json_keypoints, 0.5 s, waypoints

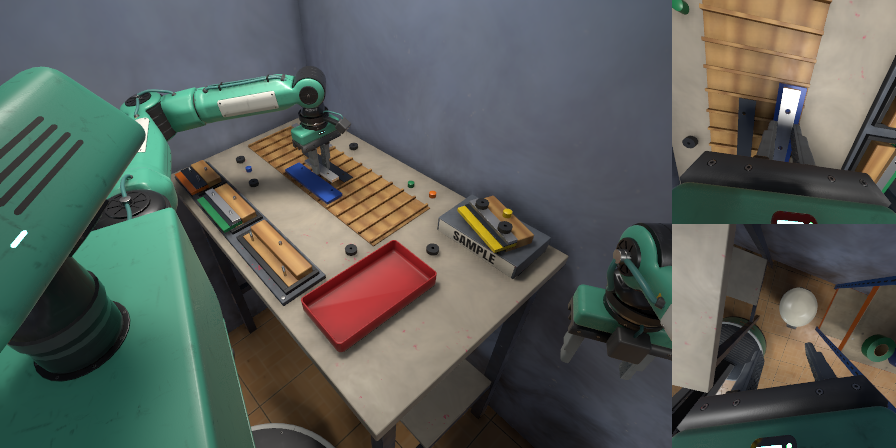R 604 -151 120, 0 -1 -100, 70 -71 0, 61. L 456 521 84, 0 0 -100, -96 -26 0, 21. Base. Camera 216 -269 652, 23 69 -68, 92 -39 -9
{"right": {"points": [604.4, -149.8, 240.0, 576.0, -121.9, 119.8, 632.4, -179.5, 120.1]}, "left": {"points": [455.2, 521.4, 203.6, 436.0, 515.9, 83.5, 475.5, 526.6, 83.7]}, "base": [0.0, 0.0, 0.000]}

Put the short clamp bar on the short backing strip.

{"right": {"points": [604.1, -149.6, 240.1, 575.8, -121.7, 119.9, 632.2, -179.3, 120.3]}, "left": {"points": [293.4, 631.9, 202.6, 277.9, 627.6, 82.7, 308.4, 635.9, 82.6]}}
